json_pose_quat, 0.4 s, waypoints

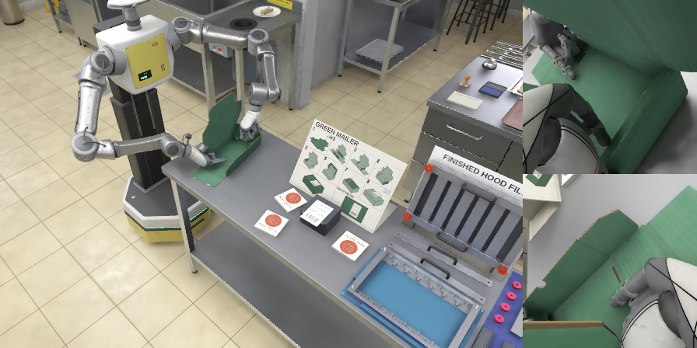R 588 -23 45, -9 97 -22, 76 -7 -64, 58, tips 10 0 134, 17 101 138, 7 47 80, -11 43 72. L 635 165 44, 17 28 -95, 11 95 30, 19, tips 16 -25 122, 18 -72 122, 7 -47 74, -11 -45 65. Base. Camera 1723 -945 1245, -50 54 -68, 73 68 -1
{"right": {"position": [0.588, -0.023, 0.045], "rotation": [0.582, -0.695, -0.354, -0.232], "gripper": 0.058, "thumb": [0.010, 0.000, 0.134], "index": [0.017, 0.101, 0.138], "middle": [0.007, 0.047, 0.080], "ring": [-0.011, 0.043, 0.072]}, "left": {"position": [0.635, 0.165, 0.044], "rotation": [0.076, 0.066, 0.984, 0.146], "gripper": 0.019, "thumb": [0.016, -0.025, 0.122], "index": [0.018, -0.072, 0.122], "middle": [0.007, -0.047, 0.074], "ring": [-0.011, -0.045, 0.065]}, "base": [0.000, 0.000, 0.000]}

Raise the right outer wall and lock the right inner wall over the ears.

{"right": {"position": [0.586, -0.024, 0.026], "rotation": [0.595, -0.699, -0.332, -0.218], "gripper": 0.063, "thumb": [0.011, 0.003, 0.134], "index": [0.007, 0.116, 0.128], "ring": [-0.011, 0.046, 0.074]}, "left": {"position": [0.630, 0.174, 0.035], "rotation": [0.049, 0.025, 0.986, 0.157], "gripper": 0.001, "thumb": [0.015, -0.037, 0.119], "index": [0.019, -0.062, 0.119], "middle": [0.007, -0.047, 0.073]}}
